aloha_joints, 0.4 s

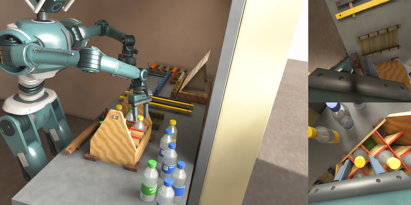R joints 96 -1 -115 70 -86 71 -79, 519 25 931, 15 -9 -98, -51 -86 0, 56. L joints 118 88 -119 128 -90 88 -80, 322 359 1006, 0 0 -100, 86 -51 0, 32. Torso joints 442. Base. Camera 801 -1150 1539, -17 90 -40, 96 24 12
[2.054, 1.529, -2.076, 2.239, -1.571, 1.545, -1.396, 0.29, 1.668, -0.009, -1.999, 1.227, -1.508, 1.235, -1.374, 0.51, 0.442, 0.000, 0.000, 0.000]

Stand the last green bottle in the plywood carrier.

[2.053, 1.528, -2.077, 2.239, -1.571, 1.543, -1.395, 0.29, 1.751, 0.095, -1.976, 1.254, -1.452, 1.280, -1.478, 0.51, 0.442, 0.000, 0.000, 0.000]
